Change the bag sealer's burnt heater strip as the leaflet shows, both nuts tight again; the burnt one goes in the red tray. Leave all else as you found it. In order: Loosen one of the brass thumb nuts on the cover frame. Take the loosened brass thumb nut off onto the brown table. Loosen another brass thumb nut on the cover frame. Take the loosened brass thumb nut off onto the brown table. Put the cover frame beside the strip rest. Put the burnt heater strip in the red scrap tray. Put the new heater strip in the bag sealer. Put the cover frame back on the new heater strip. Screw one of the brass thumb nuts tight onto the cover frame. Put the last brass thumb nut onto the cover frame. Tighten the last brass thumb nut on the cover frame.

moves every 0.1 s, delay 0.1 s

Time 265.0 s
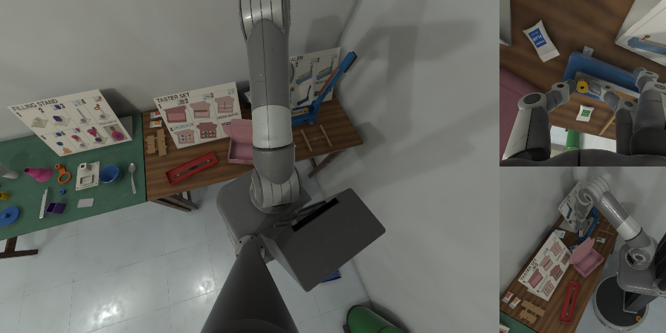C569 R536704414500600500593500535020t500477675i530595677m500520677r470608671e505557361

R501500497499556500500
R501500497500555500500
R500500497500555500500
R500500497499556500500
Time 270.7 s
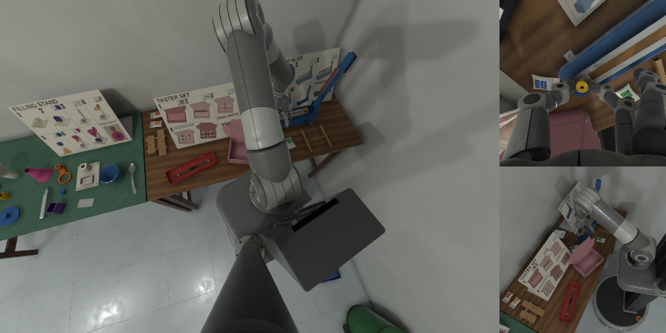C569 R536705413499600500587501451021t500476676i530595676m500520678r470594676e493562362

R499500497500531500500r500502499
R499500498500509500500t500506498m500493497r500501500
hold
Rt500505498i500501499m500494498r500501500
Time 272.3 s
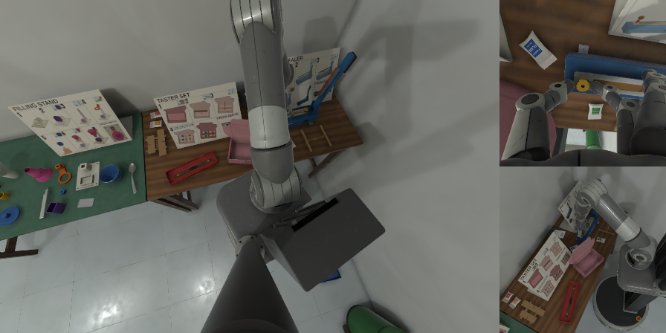C569 R536705413500600500584500554030t500472676i530612666m500525678r470613666e509556361

R500499500500445500500i500509493r500508493
R499500500500445500500i500506495r500506495
R499500500500445501500
R500500500500445501500
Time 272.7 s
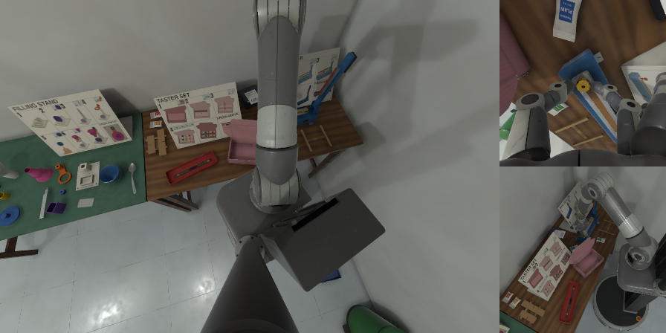C569 R536705413500600500512500599030t500472676i530623658m500525678r470624658e520554360

R501500500500445500500i500501499
R500500499500445500500
R499500499500444500500
R500500500500445500500
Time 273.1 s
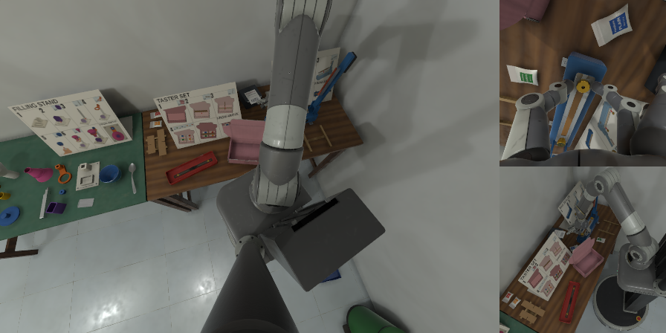C569 R536705413500600500432500573030t500472676i530624657m500525678r470625657e531553358

R500500500500445500500
R500500500500445500500
R500500499500445500500t500505500m500496500
R500500499500445500500t500504499i500499501m500495499r500499501
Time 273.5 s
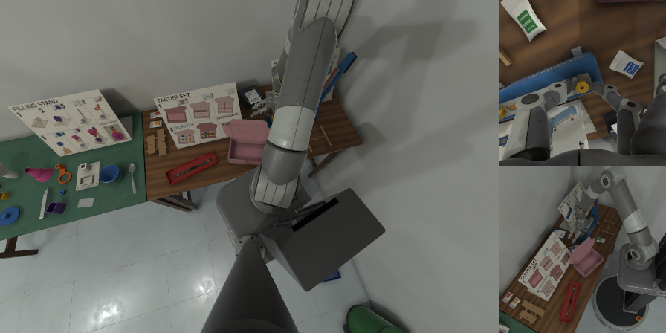C569 R536705413500600500400500494030t500472676i530625657m500525678r470625657e540554357

R500500500500449500500t500504500i500501500m500497500r500499500
R500500500500469501500t500503499i500499501m500496499r500499501
R499500500500494501500t500508498i500494505m500490497r500494505
R499500500500523500500t500510496i500493506m500486495r500492506
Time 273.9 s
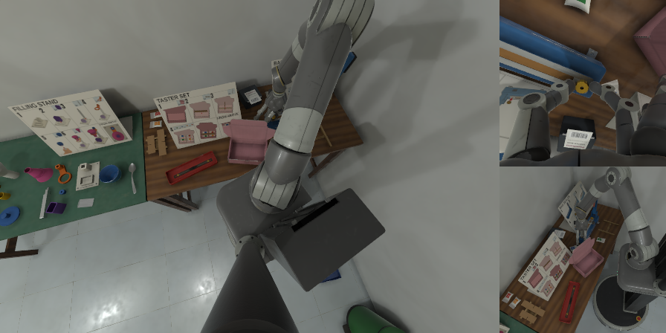C569 R536705413499600500421500439023t500475676i530624657m500521678r470624658e546555356

R499500500500546500500i500492506m500488495r500492506
R499499501500556500500t500510497i500492506m500489496r500492506
R500499500499557500500t500509498i500492506m500490497r500492505
R500499500499556500500t500510497i500492505m500489496r500492505
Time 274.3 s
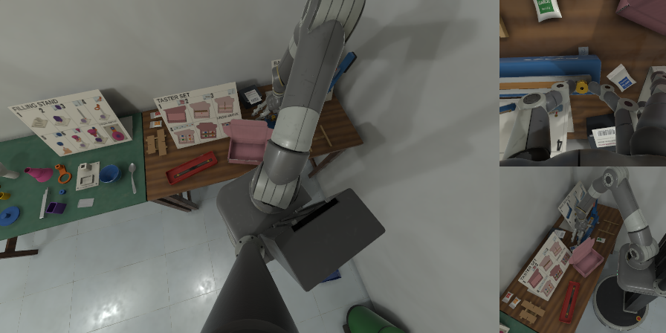C569 R535705413499600500400499504020t500476676i530614665m500520677r470614666e538554358

R500499501500556499500t500509497i500492505r500492505
R501500500500556499500t500507498i500492505m500490497r500492505
R501500500500556500500t500505498i500492505m500492497r500492504
R501499500500556500500i500492505m500493498r500492504
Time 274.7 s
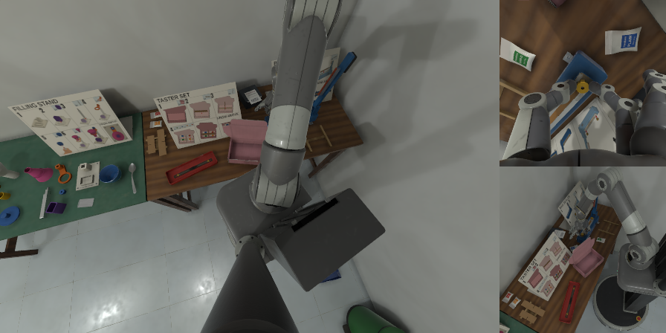C569 R536705413500600500439500580020t500477676i530605671m500521678r470604672e528553359

R501500500500555500500t500504499i500494503m500494498r500496503
R501500499499555499500i500499500r500500501
R502499499499556499500r500502499e472504503
R502500499500556500500i500503498
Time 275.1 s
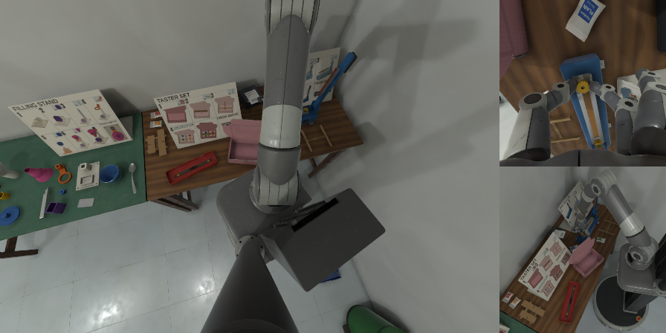C569 R535705413500600500522500597021t500477676i530599674m500521678r470599674e517554360

R501500498500555500500
R501500498500555500500
R501500498499556500500t500503499i500502499r500502499
R501500498499556500500i500502499m500494498r500503499
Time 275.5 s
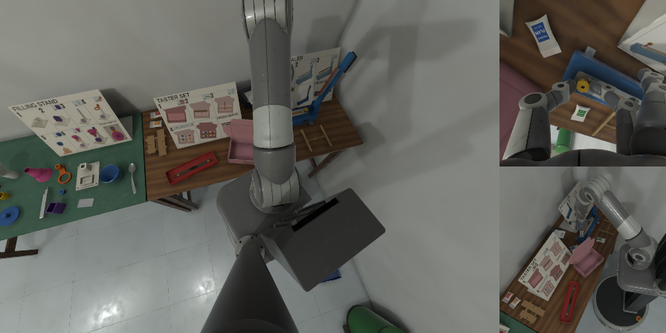C569 R536705413499600500589500545021t500477676i530601673m500521678r470600673e506557361

R501500498500555499500i500503499
R500500497500556499500r500502499
R500500498499556500500t500505498m500494498
R500501498499555500500t500506498i500498501m500493498r500499500
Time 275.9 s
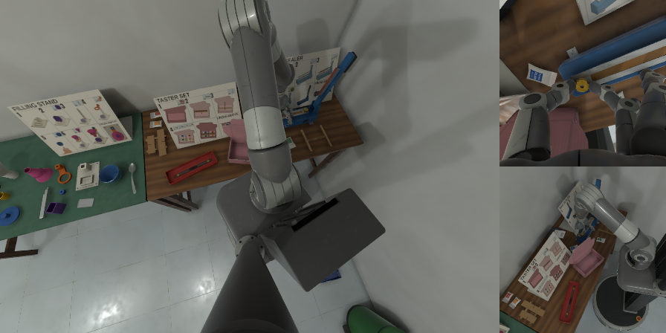C569 R536704413500600500595500470022t500476676i530604672m500521678r470604672e497560362

R500500499500551499500t500507498i500496502m500493498r500496502
R500500499500532499500i500495502m500492498r500494503
R501500499i500494503m500493498r500494503
Ri500495502r500495502
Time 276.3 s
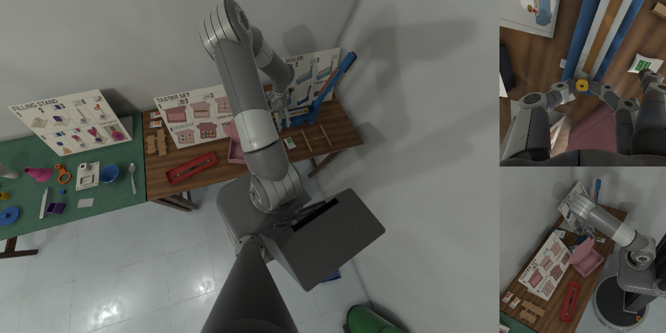C569 R536705413500600500552500414021t500475676i530600674m500520677r470599674e487566362

Rt500506498i500497501m500495498r500498501
Rt500505499i500501500m500496499r500501500
Rt500502500m500499500
R501500500500495500500t500499500m500501500
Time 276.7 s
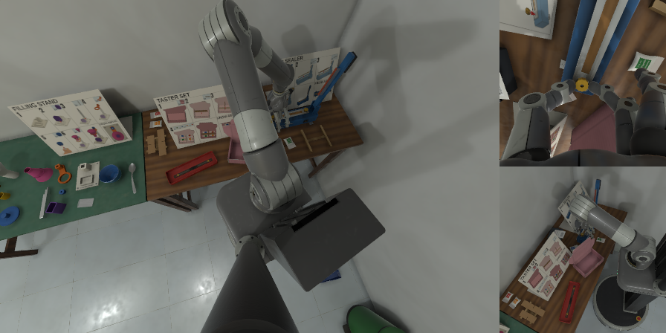C569 R536705413500600500552500415022t500475676i530598675m500520678r470598675e486566362

R501500500500476500500t500498500m500502500
R501501499500456500500t500497500m500503500
R501500500500447501500
R500500500500445501500
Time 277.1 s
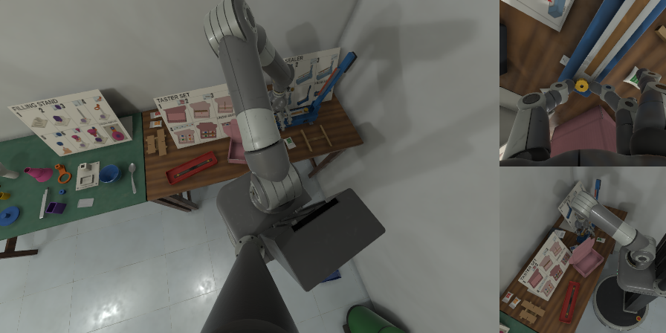C569 R536705413500600500585500447027t500472677i530599675m500522678r470598675e494562362

R500500500500445500500
R499499500500446500500t500500499i500511493m500501500r500512493
R499499500500446500500i500516490m500502500r500516490
R500500500500446501500i500516490r500516490
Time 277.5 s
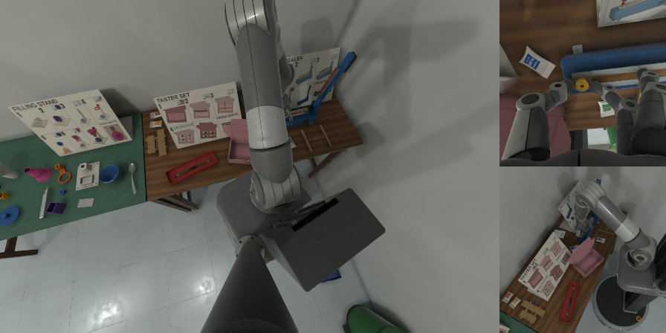C569 R536705413500600500595500530029t500472676i530604672m500524678r470604672e506557361

R500500500500447501500i500514490r500515489
R500499501500446500500i500511492r500511491
R500500500500446500500i500508494r500508494
R500500500500446500500
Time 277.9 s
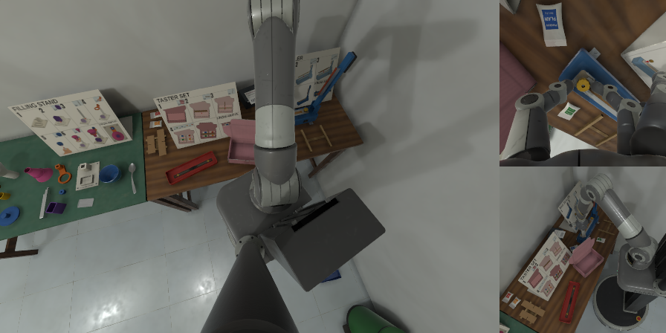C569 R536705413500600500549500587030t500472676i530620661m500525678r470620661e514555360

R500500500500447500500r500502498
R500500500500447501500i500501499
R499500499499446501500i500502498
R500500500500446500500
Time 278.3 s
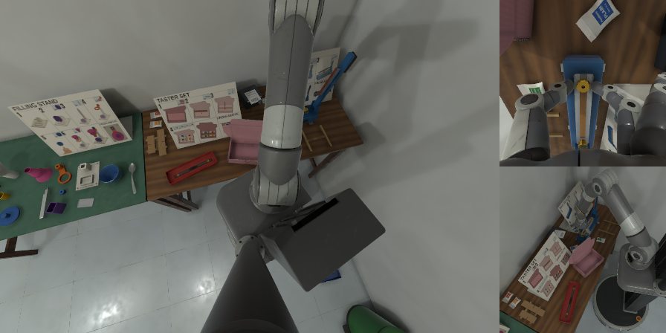C569 R536705413500600500457500591030t500472676i530623659m500525678r470624657e528553359

R500500500500447500500
R500500499500447500500i500503497
R500500499500446500500
R500500500500446500500t500504500i500502498m500496500
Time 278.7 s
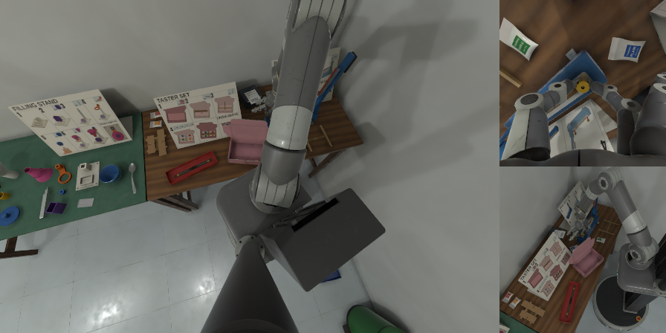C569 R536705413500600500404500528030t500472676i530622659m500525678r470624657e537554358

R500500500500446501500t500502499m500497499r500499501
R500500500500450501500t500506498i500499500m500491497r500497503
R501500500500470500500t500501500i500503497m500499500r500501500
R500500500500495500500t500504499i500502498m500494499r500498502
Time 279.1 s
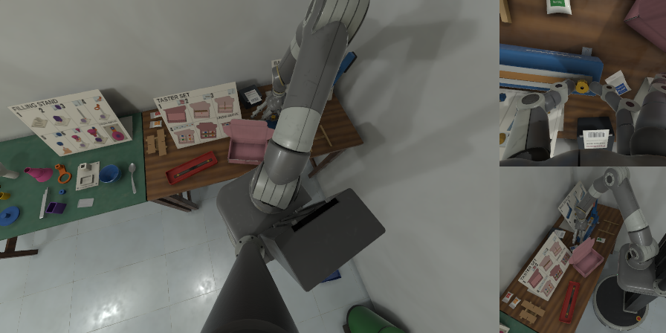C569 R536705413500600500412500452023t500475675i530619662m500521677r470623658e545555356

R499500500500523500500t500508498i500499500m500487496r500492506
R499500500500545500500t500510497i500495504m500484494r500493506
R500500500500554500500i500494505r500492506
R500500500500555500500t500510497i500496503m500485495r500492506
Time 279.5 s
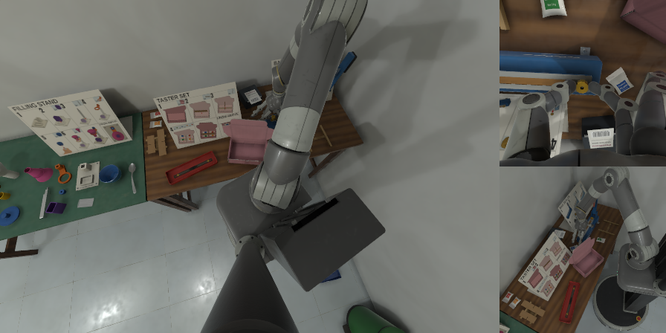C569 R535705413499600500400499494020t500476675i530613667m500520677r470618663e539554357

R501500500500555499500i500497502r500492506
R501500500500554499500i500497502r500492505e474498504
R501500500500554500500m500484494r500492505
R501500500500554500500i500497502r500492505
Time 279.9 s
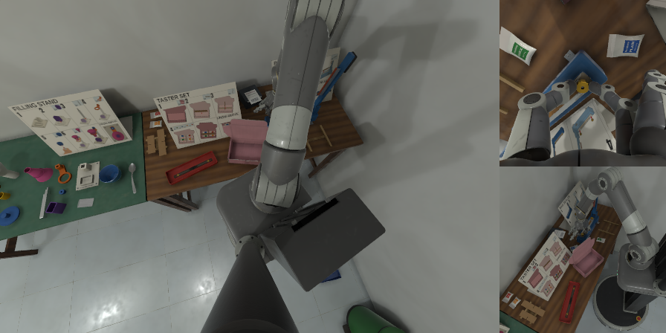C569 R536705413500600500430500572020t500477675i530609669m500520677r470608670e529553359

R502500500499554500500r500492504
R502500499499554500500
R502500499500554499500
R502500499500555499500t500508497r500495502
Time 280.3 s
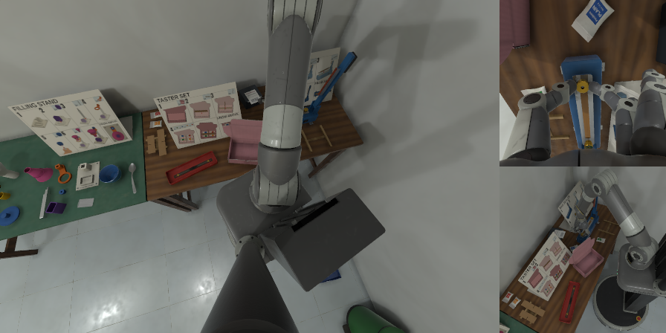C569 R536705413499600500508500600020t500477675i530607671m500520677r470599675e519554360

R502500498500555500500
R502500498500554500500
R502500498499554500500
R501500497499554500500
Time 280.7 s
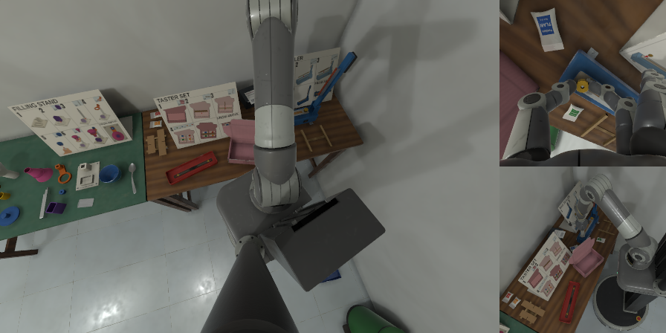C569 R536705413500600500581500559020t500477675i530607671m500520677r470595676e508556361

R501500497499554500500
R500500497499553500500
R500500497500554499500
R500500497500554499500
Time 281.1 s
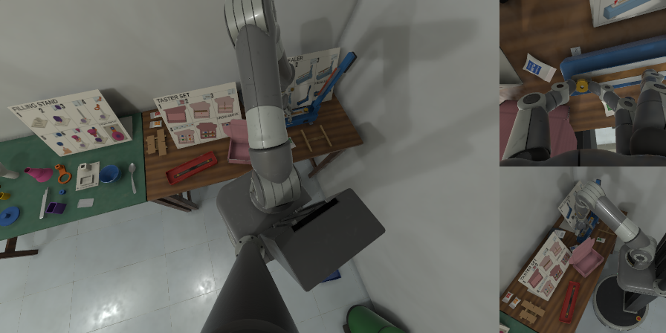C569 R536705413499600500598501479020t500476675i530607671m500519677r470594676e497561362

R499500497499554500500t500510497
R499500497499550500500
R499500498500530500500
R499500498500510500500
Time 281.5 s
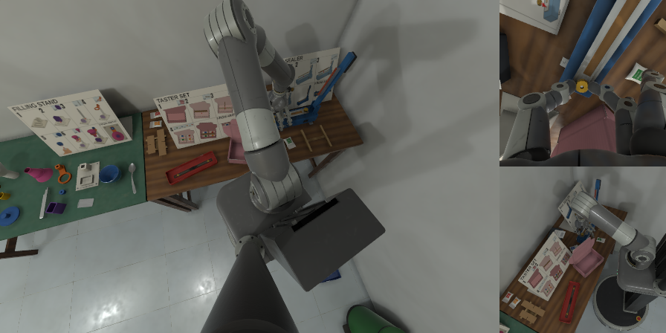C569 R536705413500600500555500416020t500476675i530607671m500519677r470594676e487566362

Rm500486495
hold
Rt500507498m500490497
Rt500502499m500497499
R499500498500495500500t500499500m500501500
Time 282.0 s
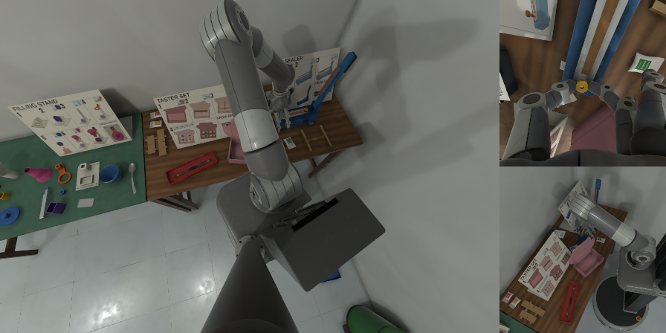C569 R536705413500600500551500414020t500476676i530607671m500519677r470594676e487566363

R499500498500475500500t500498500m500502500
R499500498499455500500t500498500m500502500
R500500499499447500500
R500500501500446500500
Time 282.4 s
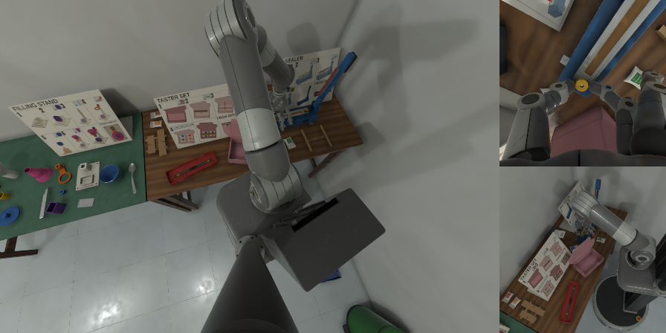C569 R536705413500600500585500447025t500473676i530607671m500522677r470594676e494562362

R500500501500446501500
R500500500500446501500i500507495m500502500r500511494
R500500500500447500500
R500499500500447500500
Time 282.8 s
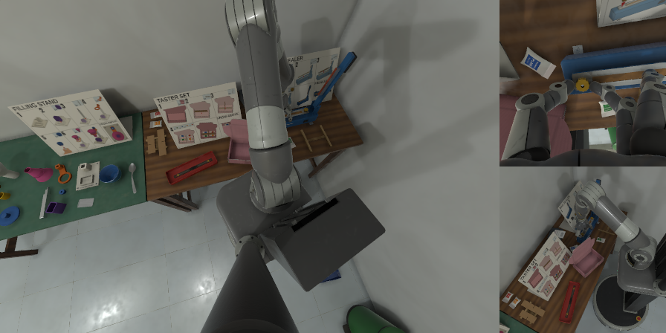C569 R536705413500600500596500529027t500473676i530610669m500523678r470599674e506557362

R500499500500446501500i500505496m500501500r500509495
R500500500500446501500i500507495m500501500r500512493
R500500499500447500500r500509494
R500500500500447500500i500506495m500501500r500510493
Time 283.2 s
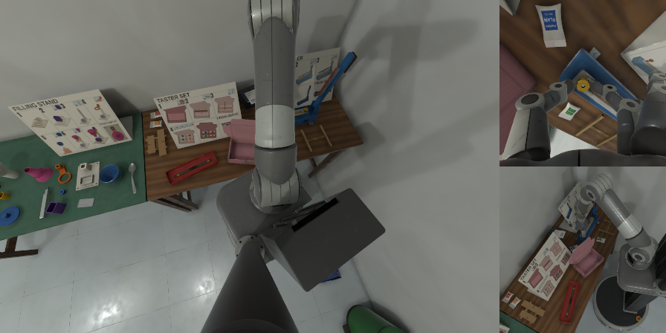C569 R536705413500600500551500586028t500473676i530616664m500524678r470611668e514555361

R499500500500446500500i500505496r500508494
R500500500500447500500
R500500500500447500500i500503498r500504497
R500500499500447501500r500503497
